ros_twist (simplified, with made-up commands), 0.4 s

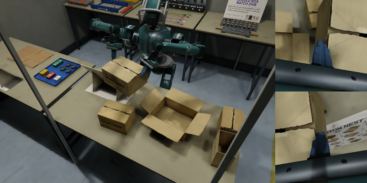R 472 -129 404, 43 8 -90, -20 -96 -18, 0. L 539 128 400, 36 -33 -87, -37 -91 19, 0. Base. Camera 1415 544 1170, -64 -34 -69, -43 90 -4

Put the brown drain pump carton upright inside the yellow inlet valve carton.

right_twist: {linear: {x: 0.000, y: 0.000, z: 0.000}, angular: {x: 0.00, y: 0.00, z: 0.00}}
right_gripper: {position: 0.000}
left_twist: {linear: {x: 0.000, y: 0.000, z: 0.000}, angular: {x: 0.00, y: 0.00, z: 0.00}}
left_gripper: {position: 0.000}
cmd_vel: {linear: {x: 0.002, y: 0.039}, angular: {z: 0.011}}
